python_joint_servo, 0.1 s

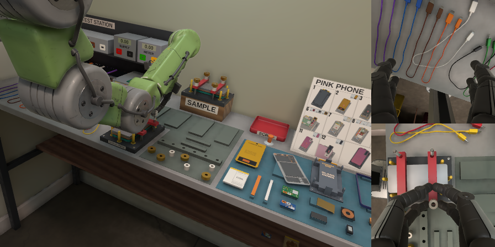R joints -9 15 34 66 145 147 132, 552 -30 100, -5 37 -93, 99 13 0, 0, tips 18 -7 146, 18 6 146, -18 15 146, -18 -14 146. L joints 34 10 74 24 127 138 -147, 496 480 145, 0 0 -100, 50 -87 0, 126, tips 18 74 147, 18 -74 147, -18 -74 147, -18 74 147. Torso joints 742. Base. Camera -122 -545 498, 77 43 -46, 54 -84 11
right.servo_j([-0.152, 0.260, 0.593, 1.149, 2.526, 2.558, 2.304])
right.gripper.move(0.000)
right.move_thumb(0.018, -0.007, 0.146)
right.move_index(0.018, 0.006, 0.146)
right.move_middle(-0.018, 0.015, 0.146)
right.move_ring(-0.018, -0.014, 0.146)
left.servo_j([0.597, 0.167, 1.300, 0.419, 2.223, 2.413, -2.567])
left.gripper.move(0.126)
left.move_thumb(0.018, 0.074, 0.147)
left.move_index(0.018, -0.074, 0.147)
left.move_middle(-0.018, -0.074, 0.147)
left.move_ring(-0.018, 0.074, 0.147)
torso.move(0.742)
base.move(0.000, 0.000, 0.000)

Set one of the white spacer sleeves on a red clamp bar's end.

right.servo_j([-0.154, 0.261, 0.556, 1.161, 2.562, 2.507, 2.334])
right.move_thumb(0.018, -0.005, 0.145)
right.move_index(0.018, 0.002, 0.144)
right.move_middle(-0.018, 0.010, 0.144)
right.move_ring(-0.018, -0.009, 0.144)
